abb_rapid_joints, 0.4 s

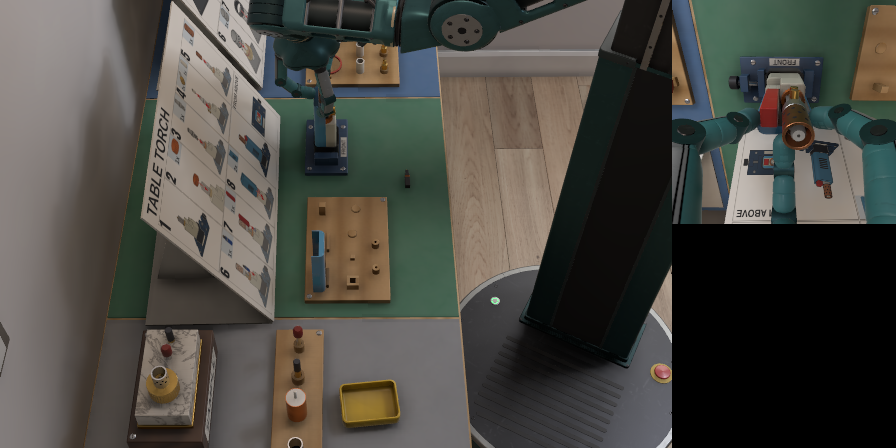R joints 72 47 42 -39 -103 -76, 171 -500 130, -1 4 -100, 100 -2 -1, 28, tips 0 -32 152, 29 17 152, -1 0 139. Torso joints 822. Base. Camera 1082 65 1209, -52 -30 -80, -48 88 -1
MoveAbsJ [72.1,47.0,42.0,-38.7,-102.9,-76.2], vmax, fine, tool0;
g_MoveTo 27.9;
Set_thumb [0.0,-32.1,151.9];
Set_index [29.5,17.0,152.2];
Set_middle [-0.5,0.3,139.4];
Set_torso [822.2];
Set_base [0.0,0.0,0.0];

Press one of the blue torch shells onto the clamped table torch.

MoveAbsJ [72.1,47.4,40.4,-38.6,-102.0,-75.5], vmax, fine, tool0;
g_MoveTo 12.8;
Set_thumb [0.0,-5.6,140.9];
Set_index [-5.5,0.5,134.2];
Set_middle [-1.6,1.4,140.7];
Set_base [0.2,0.0,0.0];
